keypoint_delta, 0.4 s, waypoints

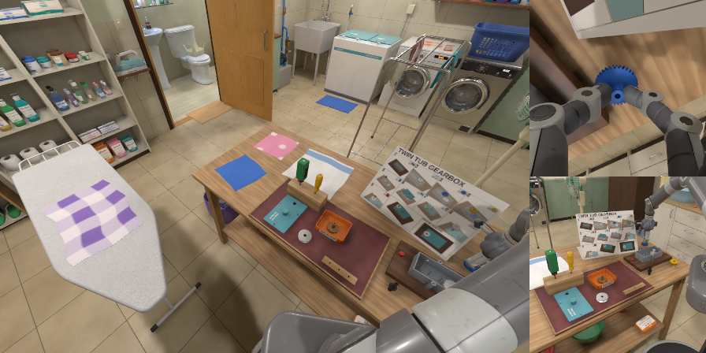R 797 809 338, 7 100 2, 97 -7 25, 9, tips 0 -18 175, 30 116 164, 0 15 177, -30 117 163. Base. Camera 1680, 0 72 70, 100 0 0

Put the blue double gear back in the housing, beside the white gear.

R455450484509499503491500498t500507498i500488508m500489496r500487509 B500500500
